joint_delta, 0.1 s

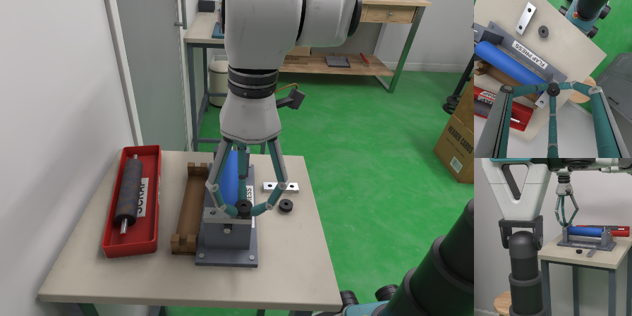R joints 78 32 -89 116 77 -89 -3, 498 -39 113, 0 0 -100, 5 100 0, 22, tips 0 -17 198, 15 9 199, -15 8 199. Torso joints 452. Camera 569 295 468, -14 -79 -60, -99 14 3

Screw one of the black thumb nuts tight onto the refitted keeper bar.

R478497525499489479869506t500528488i464478481m537482482
